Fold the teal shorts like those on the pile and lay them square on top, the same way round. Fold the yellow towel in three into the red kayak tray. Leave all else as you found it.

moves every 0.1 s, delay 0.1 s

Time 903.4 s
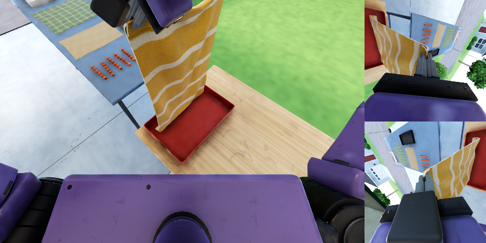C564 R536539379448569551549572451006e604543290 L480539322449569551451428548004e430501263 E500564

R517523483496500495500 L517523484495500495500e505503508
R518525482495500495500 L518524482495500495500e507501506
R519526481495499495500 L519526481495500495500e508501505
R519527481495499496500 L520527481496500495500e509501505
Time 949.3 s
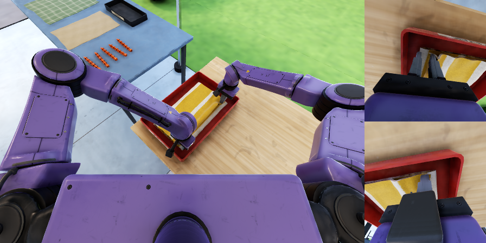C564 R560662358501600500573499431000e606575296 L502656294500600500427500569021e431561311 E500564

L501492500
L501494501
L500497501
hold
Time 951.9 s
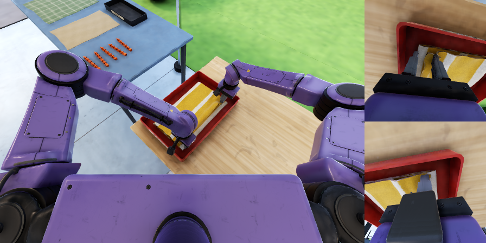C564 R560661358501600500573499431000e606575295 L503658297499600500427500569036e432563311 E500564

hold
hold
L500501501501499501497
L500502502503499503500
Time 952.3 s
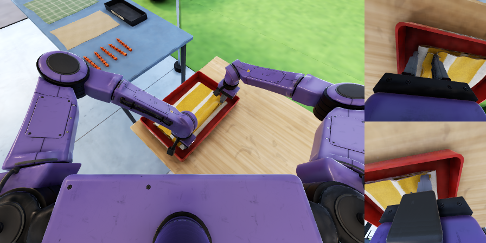C564 R560661358501600500573500431000e606575295 L503659297499600500427500569036e432563312 E500564

L500502502504500504500
L500502502505500505500
L500502502505500505500
L499502502505500505496
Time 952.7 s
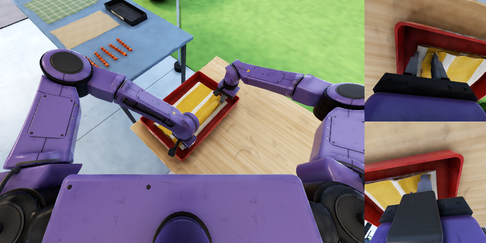C564 R560661358501600500573500431000e606575295 L503659297496600504427495568033e435562312 E500564

L499502502504500505500
L499501502504500505497
L499501502504500505500
L499501502504500505497
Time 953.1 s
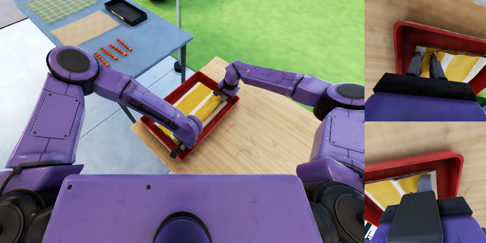C564 R560661358501600500573500431000e606575295 L503660298491599509428487568026e440560312 E500564

L499502502504500505500e513499500
L499501501504500505497
L499501501504500505500
L499501501505500505497
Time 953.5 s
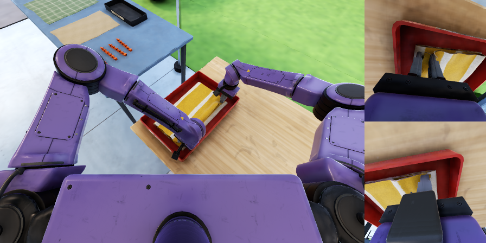C564 R560661358501600500573500431000e606575295 L502660298485598513428480567020e444559311 E500564

R501504500 L499501502505500505500
L499501502504500505497
L498501502504500504500
L498501502504500504497
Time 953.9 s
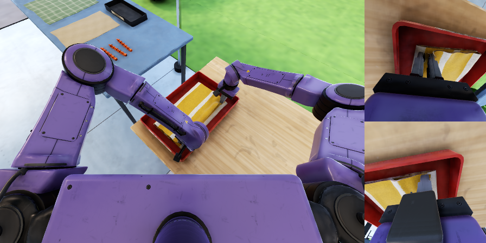C564 R560662358500600500573500431000e606575296 L502661298480596519430473566015e449558311 E500564

L498500503504500505500
L498500503504500505497
hold
L499500502502500502497
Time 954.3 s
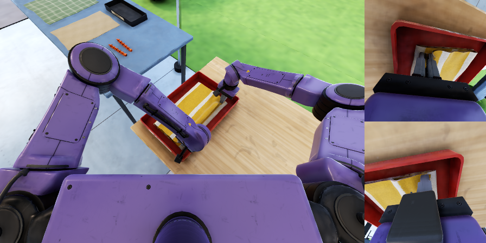C564 R560662358501600500573500431000e606575296 L501661299476594523431467564009e453557310 E500564

L499500502
L498500502501500501504
hold
L498500503500500501497
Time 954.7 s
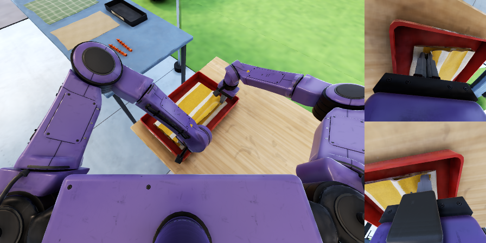C564 R560662358500600500573500431000e606575296 L501660299474593525432464564006e454556310 E500564

hold
L498500503
hold
L499500501501500500500
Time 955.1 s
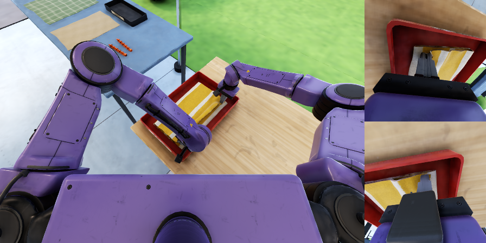C564 R560662358500600500573500431000e606575296 L500660300473593525432464564003e454556309 E500564

L500501501501500500509
L500501500501500500490e499503501
L500501501
hold
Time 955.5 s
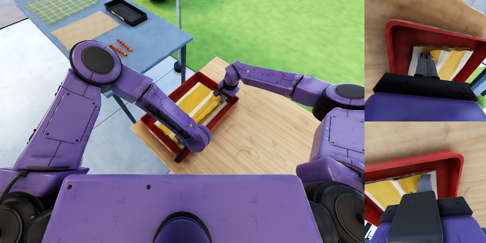C564 R560662358500600500573500431000e606575296 L500660300473593526432463563003e454556309 E500564

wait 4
L499500501
hold
hold
hold
L500499500499500500500
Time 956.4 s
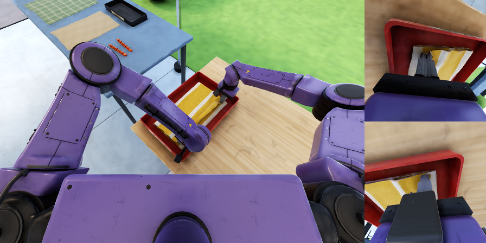C564 R560662358500600500573500431000e606575296 L500660300473593526432463563003e454557310 E500564

L501497500498500499500
L501495500
L501492500498500498500
L501490499498500498500
